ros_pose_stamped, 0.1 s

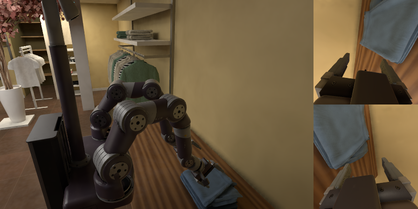R 539 -124 209, 72 -2 -69, 69 -3 72, 94. L 544 83 207, 72 -2 -70, -70 2 -72, 94. Base. Camera 30 -707 877, 32 88 -36, 94 -34 -1
right_pose: {position: {x: 0.5386, y: -0.1236, z: 0.2088}, orientation: {x: 0.664, y: 0.638, z: 0.273, w: 0.279}}
right_gripper: {position: 0.0940}
left_pose: {position: {x: 0.5437, y: 0.0830, z: 0.2068}, orientation: {x: -0.641, y: 0.661, z: -0.281, w: 0.271}}
left_gripper: {position: 0.0940}
base: {forward: 0.0000, left: 0.0000, turn_left: 0.000}

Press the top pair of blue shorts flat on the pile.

right_pose: {position: {x: 0.5386, y: -0.1237, z: 0.2077}, orientation: {x: 0.664, y: 0.638, z: 0.273, w: 0.279}}
left_pose: {position: {x: 0.5433, y: 0.0829, z: 0.2067}, orientation: {x: -0.641, y: 0.661, z: -0.281, w: 0.271}}
base: {forward: 0.0001, left: 0.0000, turn_left: 0.000}
